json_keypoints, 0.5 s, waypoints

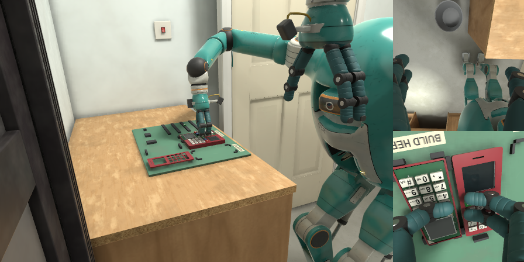R 459 -262 27, 1 17 -98, 9 98 17, 12, tips 0 -15 129, 12 15 131, -12 14 130. L 414 217 243, 0 0 -100, 0 -100 0, 126, tips 0 75 145, 12 -74 147, -12 -74 147. Base. Camera 735 570 354, -27 -90 -33, -95 31 -5
{"right": {"points": [457.8, -282.5, 144.8, 458.1, -277.4, 23.9, 460.8, -245.7, 29.5], "thumb": [0.0, -15.0, 129.3], "index": [11.5, 15.0, 130.8], "middle": [-11.5, 13.7, 130.1]}, "left": {"points": [413.5, 217.1, 362.6, 413.6, 143.9, 242.7, 413.5, 290.0, 242.5], "thumb": [0.0, 75.1, 145.4], "index": [11.5, -74.1, 146.5], "middle": [-11.5, -74.1, 146.5]}, "base": [0.0, 0.0, 0.000]}

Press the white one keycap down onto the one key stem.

{"right": {"points": [456.7, -291.6, 131.1, 457.5, -279.5, 10.5, 460.4, -246.6, 18.6], "thumb": [0.0, -17.1, 130.8], "index": [11.5, 15.3, 131.3], "middle": [-11.5, 14.0, 130.2]}, "left": {"points": [413.6, 217.0, 362.5, 413.6, 143.8, 242.6, 413.6, 289.9, 242.4]}}
